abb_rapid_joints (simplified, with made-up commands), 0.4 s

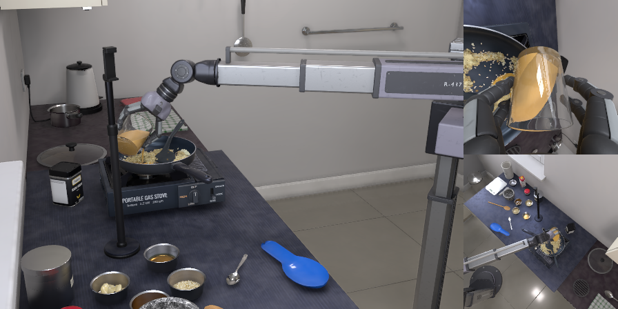R joints 68 182 217 12 -50 -19, 470 -948 988, 38 -53 -75, 46 -60 66, 74, tips 19 -47 146, 18 43 146, -18 42 146, -18 -46 146. Torso joints 844. Camera 1690 116 1532, -80 -47 -36, -51 86 0
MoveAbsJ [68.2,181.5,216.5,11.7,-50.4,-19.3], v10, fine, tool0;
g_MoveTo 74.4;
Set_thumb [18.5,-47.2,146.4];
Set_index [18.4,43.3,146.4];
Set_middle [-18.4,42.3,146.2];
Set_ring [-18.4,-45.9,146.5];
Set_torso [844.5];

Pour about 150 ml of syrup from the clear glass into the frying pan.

MoveAbsJ [68.5,182.3,217.1,12.5,-50.3,-12.3], v10, fine, tool0;
g_MoveTo 59.9;
Set_thumb [18.4,-19.4,141.7];
Set_index [19.4,3.4,136.3];
Set_middle [-17.4,3.4,136.2];
Set_ring [-17.4,-6.7,137.5];
